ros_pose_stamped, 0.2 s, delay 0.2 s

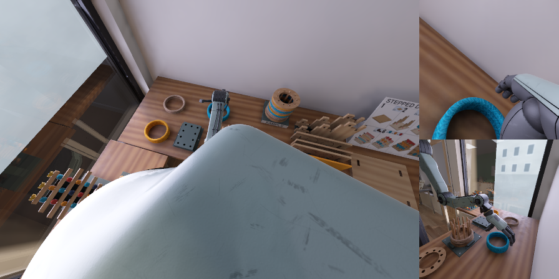R 349 -605 885, 0 -1 -100, 35 -94 1, 115, tips 20 -36 133, 27 147 134, 5 148 134, -16 148 130. Base. Head -57 64. Camera 64 -53 1672, 24 -37 -90, -84 -54 0
pose: {position: {x: 0.3489, y: -0.6054, z: 0.8852}, orientation: {x: 0.984, y: 0.176, z: -0.002, w: 0.004}}
gripper: {position: 0.1152}
thumb: {thumb_x: 0.0195, thumb_y: -0.0364, thumb_z: 0.1335}
index: {index_x: 0.0273, index_y: 0.1473, index_z: 0.1337}
middle: {middle_x: 0.0053, middle_y: 0.1479, middle_z: 0.1339}
ring: {ring_x: -0.0161, ring_y: 0.1484, ring_z: 0.1301}
base: {forward: 0.0000, left: 0.0000, turn_left: 0.000}
head: {pan: -0.999, tilt: 1.119}

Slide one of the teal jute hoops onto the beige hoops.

pose: {position: {x: 0.3486, y: -0.6049, z: 0.8799}, orientation: {x: 0.984, y: 0.175, z: -0.001, w: 0.008}}
thumb: {thumb_x: 0.0193, thumb_y: -0.0368, thumb_z: 0.1334}
index: {index_x: 0.0274, index_y: 0.1477, index_z: 0.1333}
middle: {middle_x: 0.0054, middle_y: 0.1484, middle_z: 0.1336}
ring: {ring_x: -0.0161, ring_y: 0.1481, ring_z: 0.1306}
